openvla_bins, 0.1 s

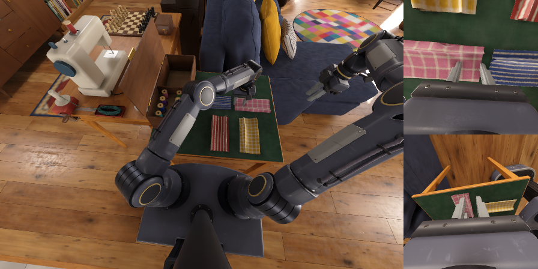R 492 -176 608, -20 39 90, -17 89 -43, 26. L 223 -189 803, 0 43 90, -100 -8 4, 44. Base. Head 6 64. Camera 656, 0 -43 -90

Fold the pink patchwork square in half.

128 128 128 128 128 128 60 128 128 129 128 128 128 85 128 128 128 128 128
